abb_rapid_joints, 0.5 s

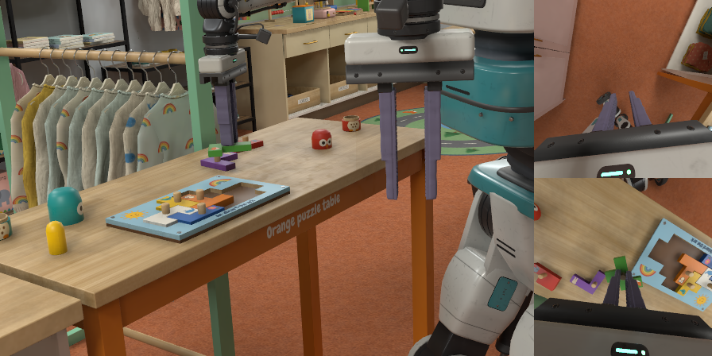R joints 86 66 -91 102 -93 86 68, 448 -356 84, 0 0 -100, 53 85 0, 12. L joints 127 77 -121 119 -80 91 105, 369 362 173, 0 0 -100, 91 -42 0, 29. Torso joints 352. Camera 692 1131 430, -20 -94 -28, -97 23 -7
T_ROB_R: MoveAbsJ [86.2,65.7,-91.4,101.9,-92.7,85.8,68.2], vmax, fine, tool0;
T_ROB_R: g_MoveTo 12.3;
T_ROB_L: MoveAbsJ [127.4,76.6,-120.9,118.6,-80.1,91.1,105.2], vmax, fine, tool0;
T_ROB_L: g_MoveTo 29.5;
Set_torso [352.3];

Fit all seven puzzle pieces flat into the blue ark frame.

T_ROB_R: MoveAbsJ [85.0,42.9,-90.0,86.9,-93.8,86.5,110.3], vmax, fine, tool0;
T_ROB_R: g_MoveTo 0.5;
T_ROB_L: MoveAbsJ [127.2,76.7,-121.0,118.7,-80.2,91.0,105.2], vmax, fine, tool0;
Set_torso [354.0];
